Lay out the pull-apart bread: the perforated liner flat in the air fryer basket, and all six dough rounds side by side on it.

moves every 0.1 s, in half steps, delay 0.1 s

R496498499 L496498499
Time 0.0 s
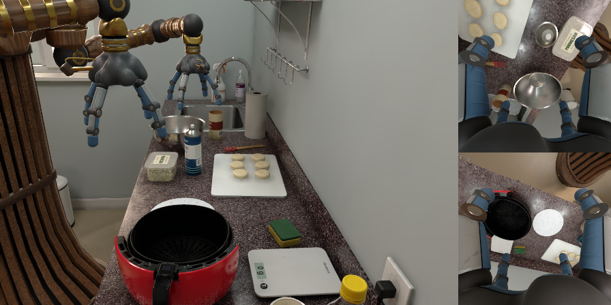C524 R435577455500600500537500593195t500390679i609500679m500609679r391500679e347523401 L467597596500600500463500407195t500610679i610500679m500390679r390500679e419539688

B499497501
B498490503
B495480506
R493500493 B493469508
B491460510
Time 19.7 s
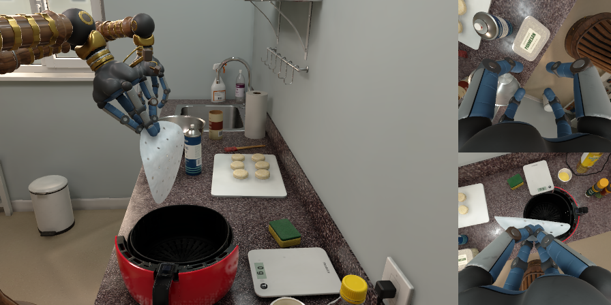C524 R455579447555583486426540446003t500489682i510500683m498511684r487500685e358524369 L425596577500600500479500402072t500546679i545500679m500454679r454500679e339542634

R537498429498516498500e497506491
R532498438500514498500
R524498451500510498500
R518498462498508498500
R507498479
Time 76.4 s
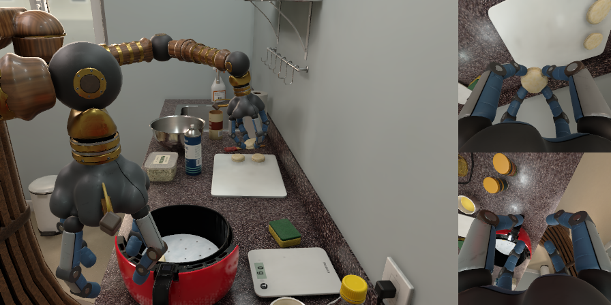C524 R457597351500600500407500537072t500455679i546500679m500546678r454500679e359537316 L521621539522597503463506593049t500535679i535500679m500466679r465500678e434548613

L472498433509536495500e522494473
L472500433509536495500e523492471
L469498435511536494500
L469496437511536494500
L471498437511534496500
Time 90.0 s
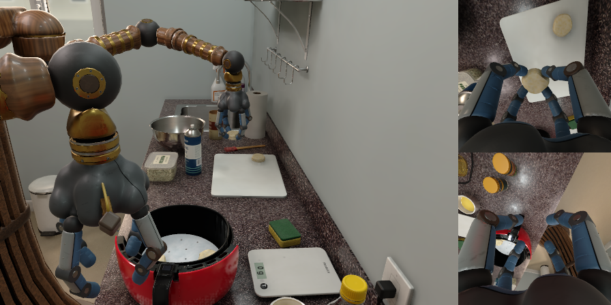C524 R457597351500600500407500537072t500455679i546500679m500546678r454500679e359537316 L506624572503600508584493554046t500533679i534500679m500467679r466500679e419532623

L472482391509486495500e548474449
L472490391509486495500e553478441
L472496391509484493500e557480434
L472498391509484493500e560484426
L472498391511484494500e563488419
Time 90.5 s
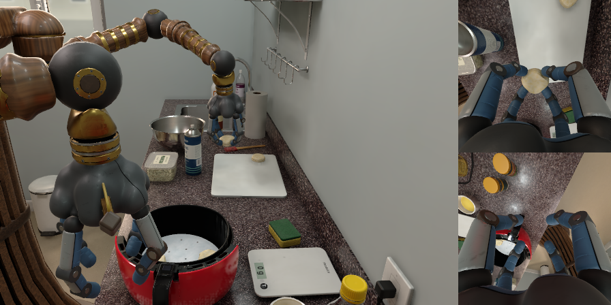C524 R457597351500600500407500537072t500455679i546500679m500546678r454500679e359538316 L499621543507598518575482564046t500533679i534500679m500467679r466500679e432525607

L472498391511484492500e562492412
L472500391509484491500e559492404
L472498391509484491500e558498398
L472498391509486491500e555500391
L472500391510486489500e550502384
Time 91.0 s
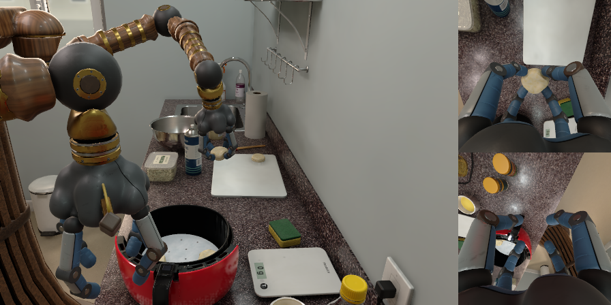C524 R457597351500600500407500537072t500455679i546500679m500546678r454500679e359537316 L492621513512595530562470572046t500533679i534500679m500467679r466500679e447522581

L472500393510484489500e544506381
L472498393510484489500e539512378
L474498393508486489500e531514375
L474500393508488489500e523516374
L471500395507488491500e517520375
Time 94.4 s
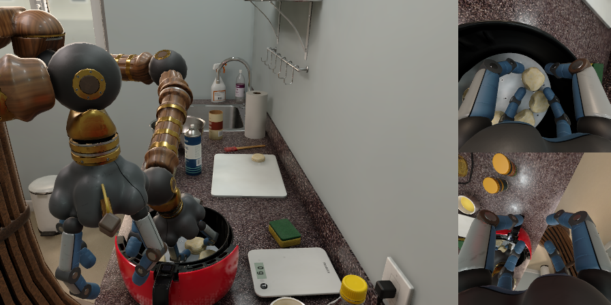C524 R457597351500600500407500537072t500455679i546500679m500546678r454500679e359537316 L477651442520584551531445578065t500542679i543500679m500457679r458500679e455548502

L489410482e490452488
L495398495e493448505
L502400516e497446522
L517422551498500502500e506450554
L528446581495502503500t500503500i503500500m500497500r497500500e513460585
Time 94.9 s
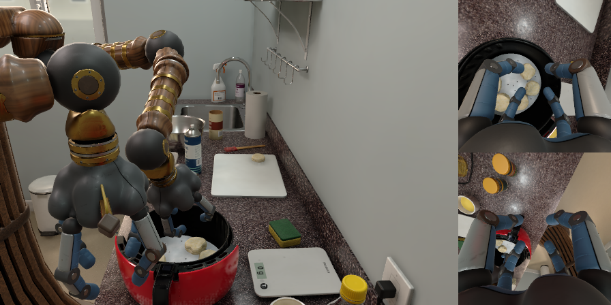C524 R457597351500600500407500537072t500455679i546500679m500546678r454500679e359537316 L476626441521584550531446578066t500542679i543500679m500457679r458500679e455532508

L535472602493502503500e515470599
L534486606493502503500t500503500r497500500e511476603
L535494604493502503500e507484602
L533496602493502503500e503490604
L533498604493504505500e497490603
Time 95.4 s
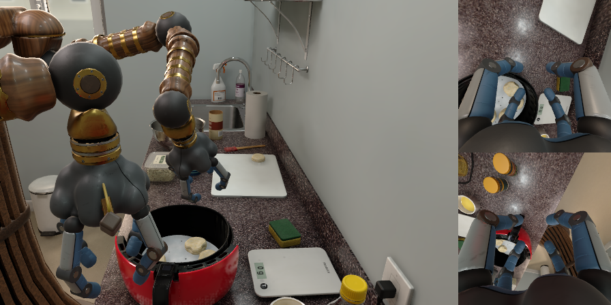C524 R457597351500600500407500537072t500455679i546500679m500546678r454500679e359537316 L486621468519588544535452580072t500546679i545500679m500455679r454500679e457525538

L535498604491504505500e492494604
L536498607491502503500e486496605
L534498606491502503500e482500603
L534498606491504505500e478506602
L535498604489504504500e477530610
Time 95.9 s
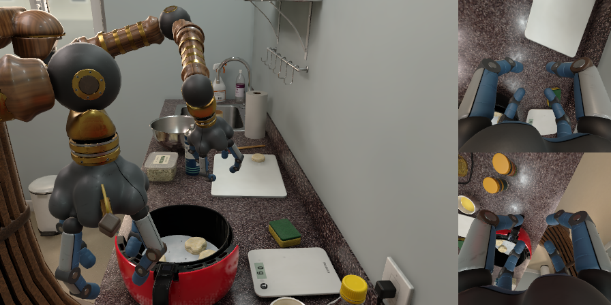C524 R457597351500600500407500537072t500455679i546500679m500546678r454500679e358537316 L496621496518592536539460583072t500546679i546500679m500454679r454500679e452522568

L534500606490504502500e474540607
L534500606490504502500e467526596
L535498604490504502500e463514585
L535498604490504502500e462512575
L535498604491504503500e461514571
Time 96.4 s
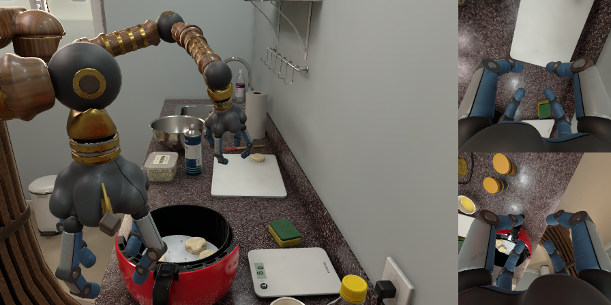C524 R457597351500600500407500537072t500455679i546500679m500546678r454500679e358537316 L506621524515595526544470585072t500546679i546500679m500454679r454500679e442528595

L535498604491504503500e460516567
L535498604490504500500e463520559
L535500604490504500500e463522555
L534498606490504500500e466522548
L533500604491504503500e472528540
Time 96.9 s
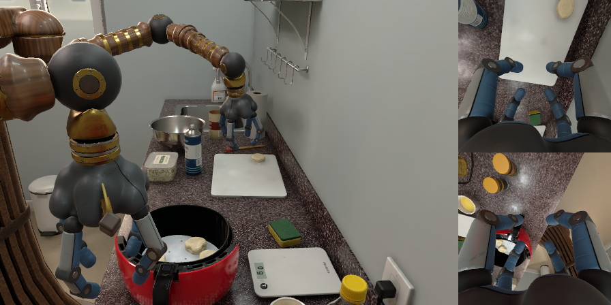C524 R457597351500600500407500537072t500455679i546500679m500546678r454500679e358537316 L516621552514598516548479585072t500546679i546500679m500454679r454500679e430532613

L533502602492504501500e477528533
L535508602492504501500e482532528
L533520600492504501500e487536522
L532530598492504501500e491542517
L530544594494502499500e500548510
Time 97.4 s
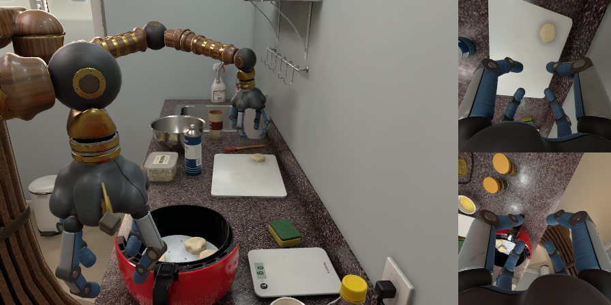C524 R457597351500600500407500537072t500455679i546500679m500546678r454500679e359538316 L526624579512599507552488584072t500546679i546500679m500454679r454500679e424541621

L530554585494502499500e501552506
L525564577494502499500e510556500
L522568568496502499500
L516560553
L510546538
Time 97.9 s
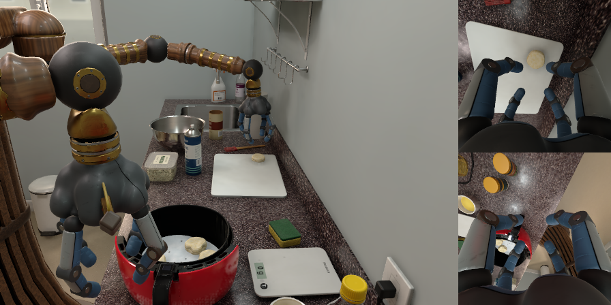C524 R457597351500600500407500537072t500455679i546500679m500546678r454500679e359537316 L534641601511599500554494584072t500546679i546500679m500454679r454500679e425555622

L506524517
L500506502
hold
hold
hold
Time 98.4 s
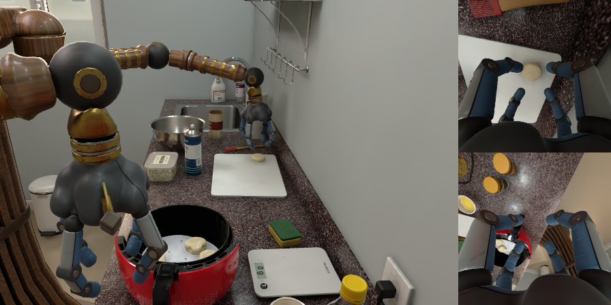C524 R457597351500600500407500537072t500455679i546500679m500546678r454500679e358537316 L535646605511599501554493584072t500546679i546500679m500454679r454500679e425558622

hold
L498498498
L499496496
hold
hold
L496498499
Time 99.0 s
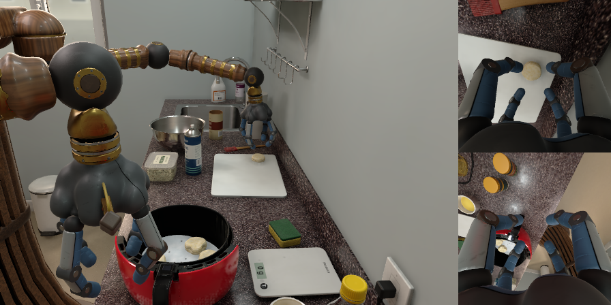C524 R457597351500600500407500537072t500455679i546500679m500546678r454500679e359537316 L535646604511599501554493584072t500546679i546500679m500454679r454500679e425558622

hold
L499512496500500502500
L500534488499500504500e526520478
L500552486499500508500e533530469
L500558490498500512500e541536460
L499552494500500514500
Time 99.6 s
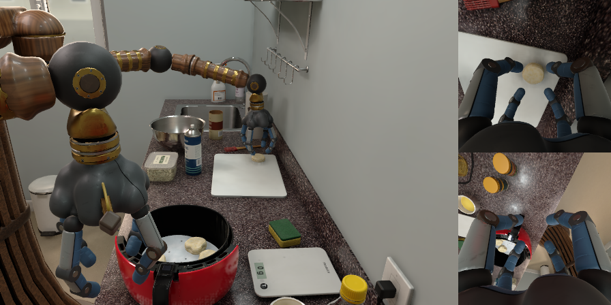C524 R457597351500600500407500537072t500455679i546500679m500546678r454500679e359537316 L536656602505600500554497584072t500546679i546500679m500454679r454500679e430563617

L498538498500500510500
L496522499
L496506499
L496498499500500500500
hold
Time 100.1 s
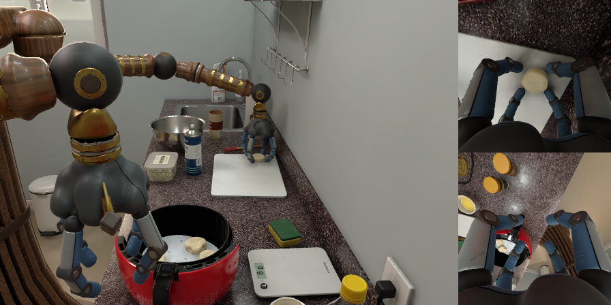C524 R457597351500600500407500537072t500455679i546500679m500546678r454500679e358537316 L535662602500600500555500584072t500546679i546500679m500454679r454500679e434567613

Lt500495500i495500500m500505500r506500500
L498498500t500489500i489500500m500511500r511500500
Lt500489500i488500500m500512500r512500500
Lt500498500i499500500m500502500r502500500
Lt500499500i498500499m500502499r503500499
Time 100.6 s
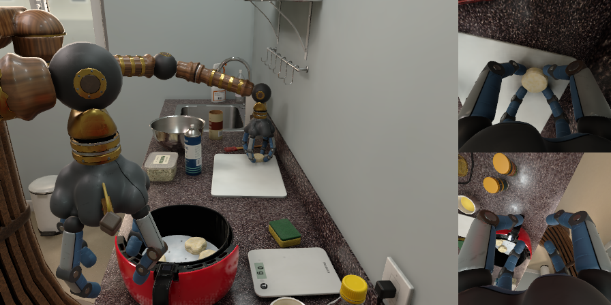C524 R457597351500600500407500537072t500455679i546500679m500546678r454500679e358537316 L536662601500600500555500584053t500536679i536500679m500464679r463500679e434567613

Lt500499500i498500499m500502499r503500499
L498500500
L498502500
L496504499
hold
L496498499
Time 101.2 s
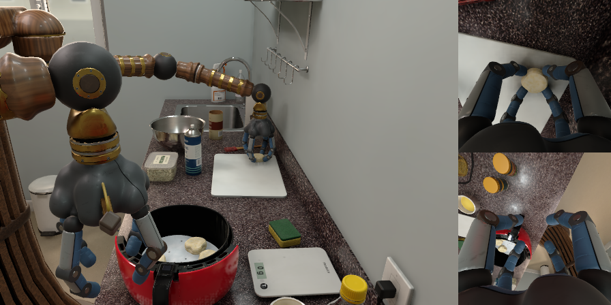C524 R457597351500600500407500537072t500455679i546500679m500546678r454500679e359537316 L536662602500600500555500584052t500536679i535500678m500464678r464500679e434567613

L496490499500500500500
L496474499501500496500
L496458497500500490500
L495446495500500488500e480472523
L493438493501500490500e483462518
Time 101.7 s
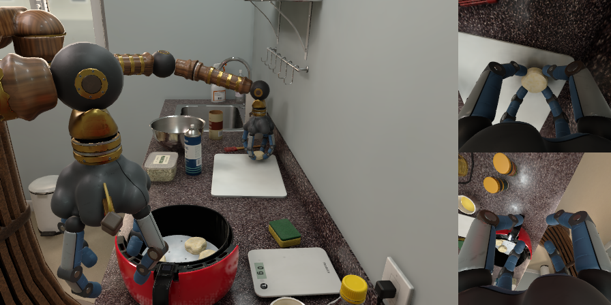C524 R457597351500600500407500537072t500455679i546500679m500546678r454500679e358538316 L535656601505600500554497584052t500536679i535500678m500465678r465500679e429562618

L492438487501500494500e490464511
L494444485e493474503
L496464489498500498500e500486500
L497482495
hold
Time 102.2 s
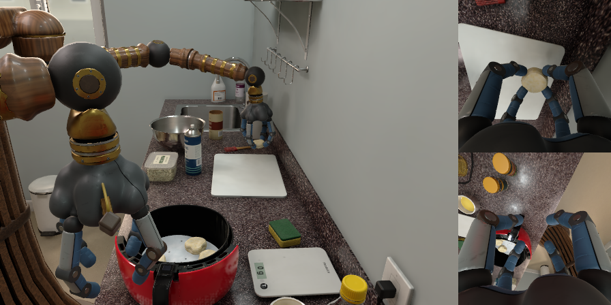C524 R457597351500600500407500537072t500455679i546500679m500546678r454500679e359537316 L535643599510599501554494584051t500536679i535500678m500465678r465500679e426555621

hold
hold
hold
L489474478
L480450457502496502500
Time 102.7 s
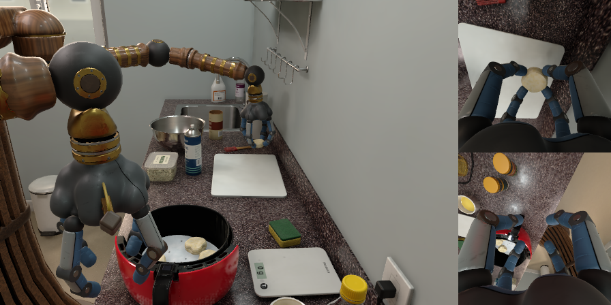C524 R457597351500600500407500537072t500455679i546500679m500546678r454500679e358537316 L534643598510600500554494584051t500536679i535500678m500465678r465500679e426554621

L473434439503490505500e512454486
L469430423503486505500e515448480
L465434412505484507500e518452474
L461446407505480507500e527460468
L460458403507478507500e530464462
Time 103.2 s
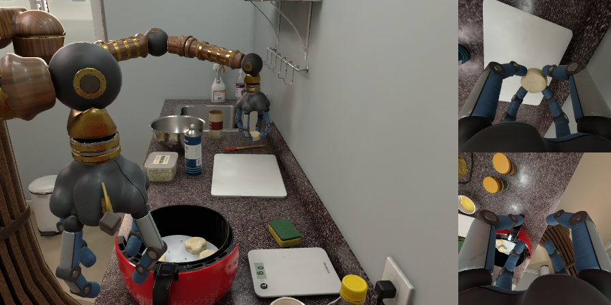C524 R457597351500600500407500537072t500455679i546500679m500546678r454500679e359537316 L526626579506600505544493589051t500536679i535500678m500465678r465500679e428541618

L459470399507478509500e537468453
L459482397507478509500e540478449
L459490395507476507500e543484446
L457496394509476507500e545488440
L457496394509474507500e549490433
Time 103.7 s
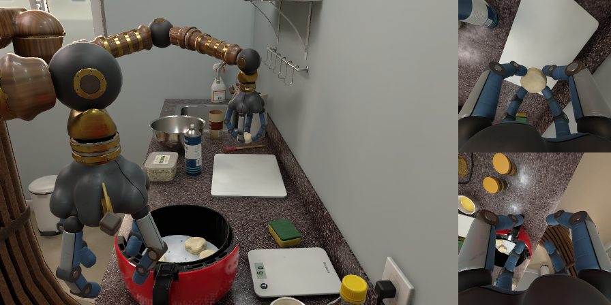C524 R457597351500600500407500537072t500455679i546500679m500546678r454500679e359537316 L515621552498599513524488596051t500536679i535500678m500465678r465500679e437533606

L457498396509474507500e549496429
L457498396511474506500e548498424
L457498396511474506500e547496418
L457498396511474506500e545500414
L459498397514474504500e544504408
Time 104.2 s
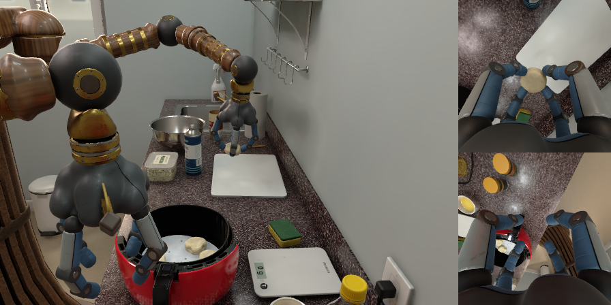C524 R457597351500600500407500537072t500455679i546500679m500546678r454500679e359537316 L504621523488597522500478598051t500536679i535500678m500465678r465500679e448530586

L459500397514474504500e541506403
L457500396514474504500e537508400
L457498398514474502500e534512398
L457498398514474502500e528512397
L459500399512476502500e524516394
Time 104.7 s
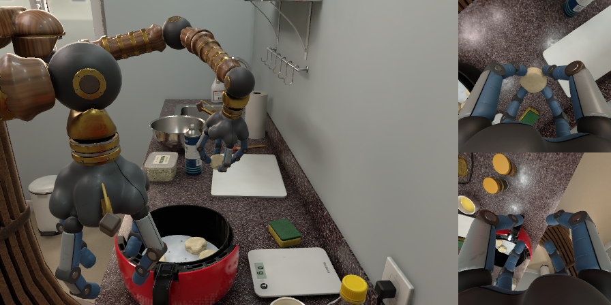C524 R457597351500600500407500537072t500455679i546500679m500546678r454500679e358537316 L492621495479593531477465591051t500536679i535500678m500465678r465500679e457531560

L459500399514478500500e518516392
L456500400514478500500e513516389
L457498398512480500500e507518390
L456500400512482500500e503526389
L456502400512482500500e497528386
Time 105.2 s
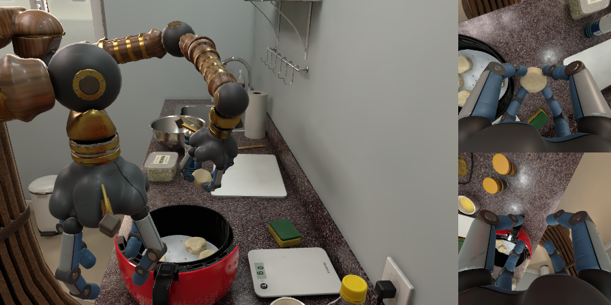C524 R457597351500600500407500537072t500455679i546500679m500546678r454500679e358537316 L481621467472588538459453579051t500536679i535500678m500465678r465500679e459535531

L456508402512482500500e491532387
L455524408510484500500e488540393
L455546420508488499500e486550403
L460572443504494499500e489556427
L464590468500498498500e494562457
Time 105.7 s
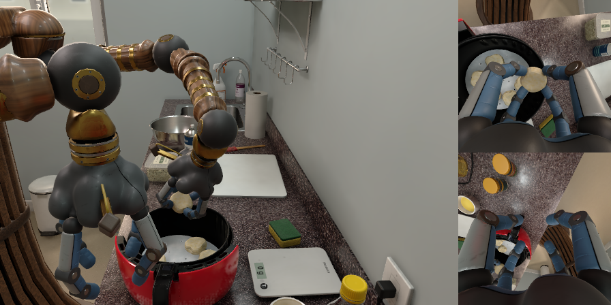C524 R457597351500600500407500537072t500455679i546500679m500546678r454500679e359537316 L469628442466584543449445566051t500536679i535500678m500465678r465500679e456545506

L473596494e499558480
L480592511e501552492
L488572514
L492548511
L493522505t500501500i502500501m500499500r499500500
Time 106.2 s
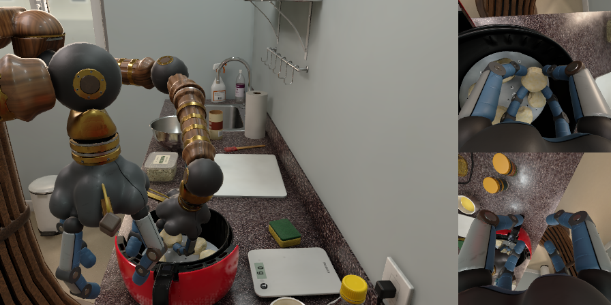C524 R457597351500600500407500537072t500455679i546500679m500546678r454500679e359537316 L464652441466584543448445566051t500536679i535500678m500465678r465500679e457557504

L495506503t500505500i505500501m500495500r495500500
Lt500507500i508500501m500493501r493500500
L499498504500500500500m500494500r493500500
Li504500500
hold
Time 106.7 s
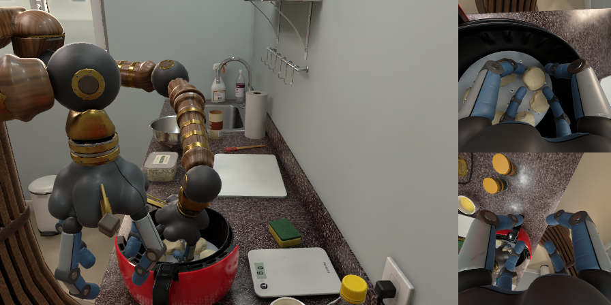C524 R457597351500600500407500537072t500455679i546500679m500546678r454500679e359537316 L463654441466584543448445566064t500542679i542500679m500459679r458500679e457558504

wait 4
L497498504
L497498506
hold
hold
hold
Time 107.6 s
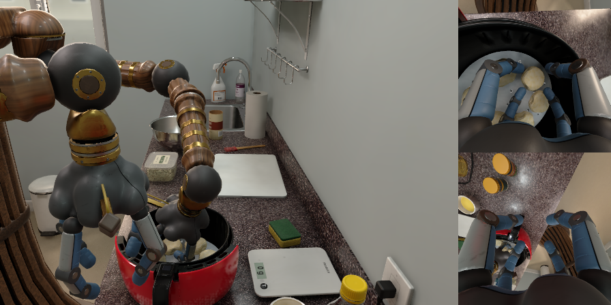C524 R457597351500600500407500537072t500455679i546500679m500546678r454500679e359537316 L463654441466584543448445566065t500543679i542500679m500458678r457500679e457557505

L505478495
L510454487
L513428484e491466480
L513410484e491460480
L508396487498500498500e492450485
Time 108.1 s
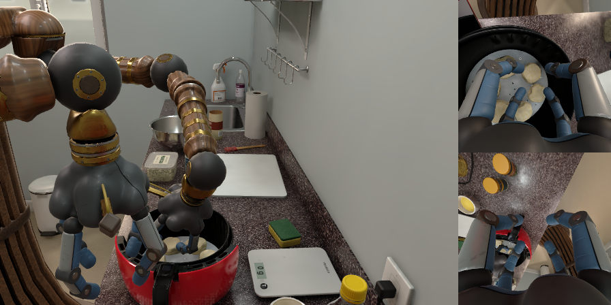C524 R457597351500600500407500537072t500455679i546500679m500546678r454500679e359537316 L466639437466584543448446566065t500543679i542500679m500458678r457500679e456550503

L500394490496500497500e492444499
L490392488491500495500e494438511
L478392487485500490500t500503500i503500500m500497500r498500500e496432524
L468398485484500487500t500508500i508500500m500491500r492500500e493430531
L460402484484500487500t500513500i514500500m500486500r487500500e490432527
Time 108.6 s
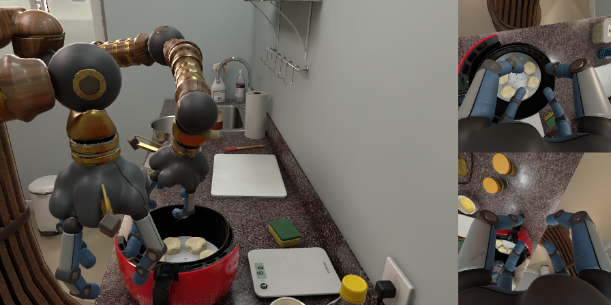C524 R457597351500600500407500537072t500455679i546500679m500546678r454500679e359537316 L463611433474590534444457571071t500546679i545500679m500455679r455500679e455530509

L462416484485500490500t500516500i517500500m500483500r483500500e489446519
L468434487489498492500t500518500i518500500m500482500r482500500e490462511
L483462493t500518500i519500500m500481500r481500500e494484501
Lt500518500i519500500m500481500r481500500
Lt500517500i519500500m500481500r481500500
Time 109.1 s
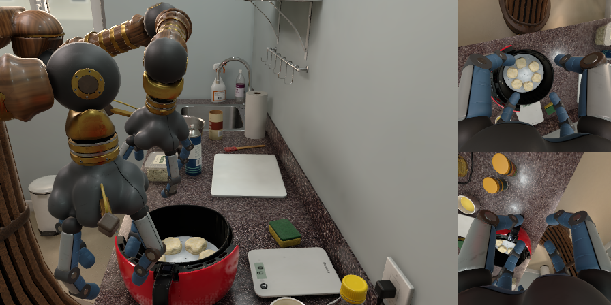C524 R457597351500600500407500537072t500455679i546500679m500546678r454500679e359537316 L457597429479594526441466574125t500573679i572500679m500428679r429500679e452520513

L497500504t500517500i519500500m500482500r481500500
Lt500518500i518500500m500482500r481500500
Lt500517500i518500500m500482500r482500500
Lt500518499i518500499m500482499r482500499
Lt500512500i515500499m500484499r485500499
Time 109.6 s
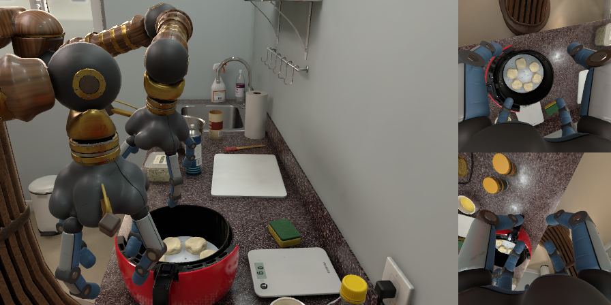C524 R457597351500600500407500537072t500455679i546500679m500546678r454500679e359537316 L457597429479594527442466574181t500600679i600500680m500400679r400500679e452520514

Lt500508500
Lt500505500m500495500
Li501500500
Lt500501500
hold
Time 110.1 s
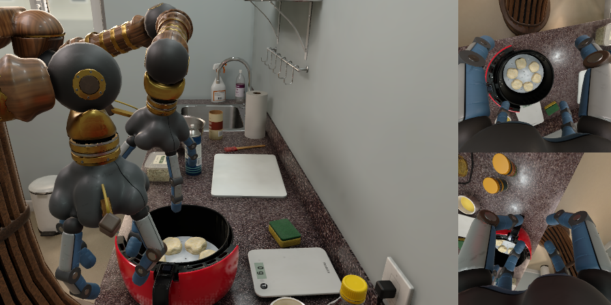C524 R457597351500600500407500537072t500455679i546500679m500546678r454500679e359537316 L457597429479594527442466574195t500610679i610500679m500390678r390500678e452520513

hold
hold
hold
hold
hold
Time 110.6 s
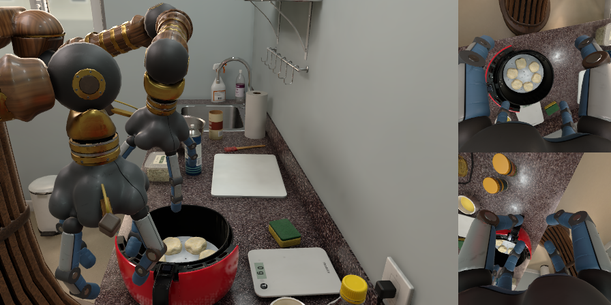C524 R457597351500600500407500537072t500455679i546500679m500546678r454500679e359537316 L457597429479594527442466574195t500610679i610500679m500390678r390500678e452520513

hold
hold
hold
hold
hold
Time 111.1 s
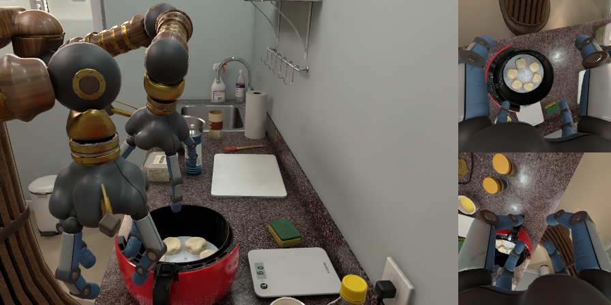C524 R457597351500600500407500537072t500455679i546500679m500546678r454500679e359537316 L457597429479594527442466574195t500610679i610500679m500390678r390500678e452520513

done
